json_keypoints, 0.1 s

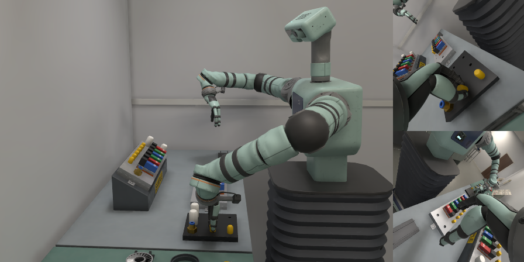R 377 -300 218, 0 0 -100, -28 96 0, 80, tips 13 -7 104, 18 86 105, 4 86 105. L 367 306 38, -1 0 -100, 1 100 0, 11, tips 13 -27 104, 18 -50 105, 3 -49 106. Base. Camera 344 1320 549, 7 -97 -22, -100 -7 0
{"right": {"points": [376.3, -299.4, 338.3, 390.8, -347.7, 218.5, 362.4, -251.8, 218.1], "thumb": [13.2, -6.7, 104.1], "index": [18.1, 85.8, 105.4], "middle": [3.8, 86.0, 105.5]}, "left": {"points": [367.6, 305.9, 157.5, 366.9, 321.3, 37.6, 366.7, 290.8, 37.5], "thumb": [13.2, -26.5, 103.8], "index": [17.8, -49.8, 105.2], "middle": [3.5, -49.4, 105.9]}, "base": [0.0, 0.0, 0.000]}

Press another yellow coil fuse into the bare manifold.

{"right": {"points": [376.0, -299.2, 338.5, 390.4, -347.5, 218.7, 362.1, -251.6, 218.3], "thumb": [13.2, -7.3, 104.3], "index": [18.2, 85.9, 105.7], "middle": [3.7, 85.9, 105.5]}, "left": {"points": [369.7, 294.6, 174.3, 368.9, 304.8, 54.4, 368.7, 284.8, 54.3], "thumb": [13.9, -34.2, 101.6], "index": [17.3, -44.7, 103.2], "middle": [3.6, -45.0, 104.1]}, "base": [0.0, -0.1, 0.000]}
